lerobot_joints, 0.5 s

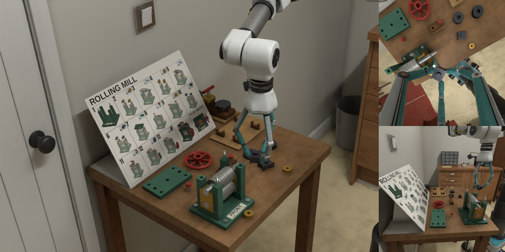R joints 83 29 -101 109 -101 78 74, 391 -18 163, 0 1 -100, -99 -11 0, 34, tips 0 -28 202, 20 9 200, -19 9 200. Torso joints 532. Base. Camera 198 1083 972, 28 -79 -54, -95 -30 -6
{"j1.pos": 82.9, "j2.pos": 29.4, "j3.pos": -101.0, "j4.pos": 108.7, "j5.pos": -101.0, "j6.pos": 78.2, "j7.pos": 74.5, "grip.pos": 20, "thumb_x.pos": 0.0, "thumb_y.pos": -27.7, "thumb_z.pos": 202.2, "index_x.pos": 19.5, "index_y.pos": 9.1, "index_z.pos": 199.6, "middle_x.pos": -19.1, "middle_y.pos": 9.4, "middle_z.pos": 200.0, "t1.pos": 532.2, "forward.pos": 0.0, "left.pos": 0.0, "turn_left.pos": 0.0}

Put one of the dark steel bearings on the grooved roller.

{"j1.pos": 85.1, "j2.pos": 13.8, "j3.pos": -99.4, "j4.pos": 82.8, "j5.pos": -93.7, "j6.pos": 79.0, "j7.pos": 6.2, "grip.pos": 11, "thumb_x.pos": 0.0, "thumb_y.pos": -15.9, "thumb_z.pos": 199.7, "index_x.pos": 19.0, "index_y.pos": 1.7, "index_z.pos": 198.4, "middle_x.pos": -18.8, "middle_y.pos": 2.0, "middle_z.pos": 198.3, "t1.pos": 532.9, "forward.pos": -0.1, "left.pos": 0.1, "turn_left.pos": 0.0}
